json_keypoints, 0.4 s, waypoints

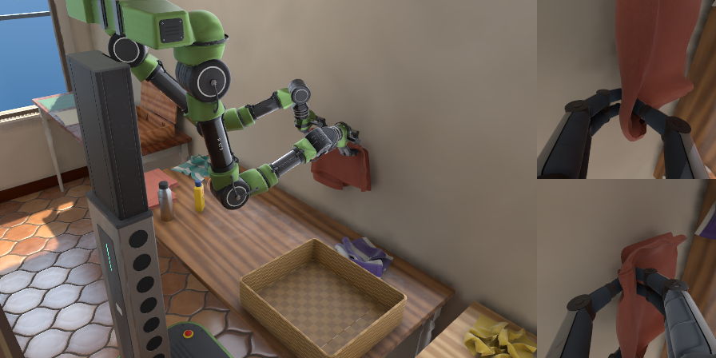R 703 -293 1220, 79 0 -62, -61 -10 -78, 3, tips 0 -7 144, 12 13 147, -12 14 145. L 703 -110 1219, 78 0 -62, -62 1 -78, 5, tips 0 11 143, 12 -11 146, -12 -11 146. Base. Camera -546 -1236 1920, 57 66 -48, 76 -65 1
{"right": {"points": [609.0, -292.6, 1294.0, 710.4, -291.7, 1228.8, 696.4, -294.0, 1210.9], "thumb": [0.0, -6.9, 144.0], "index": [11.5, 12.5, 146.9], "middle": [-11.5, 13.7, 145.3]}, "left": {"points": [609.2, -110.2, 1293.5, 695.4, -110.0, 1209.1, 710.7, -110.3, 1228.3], "thumb": [0.0, 10.7, 143.2], "index": [11.5, -11.1, 146.0], "middle": [-11.5, -10.8, 145.8]}, "base": [0.0, 0.0, 0.000]}

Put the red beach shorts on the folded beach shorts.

{"right": {"points": [604.7, -287.3, 1297.1, 705.5, -286.6, 1231.2, 693.0, -288.8, 1215.1], "thumb": [0.0, 14.1, 131.6], "index": [11.5, -8.6, 137.4], "middle": [-11.5, -1.3, 139.3]}, "left": {"points": [605.2, -103.7, 1295.7, 693.0, -103.5, 1213.3, 705.7, -103.6, 1229.4], "thumb": [0.0, -8.6, 133.1], "index": [11.5, 5.9, 137.9], "middle": [-11.5, 6.6, 137.9]}, "base": [-54.3, 66.9, 0.000]}
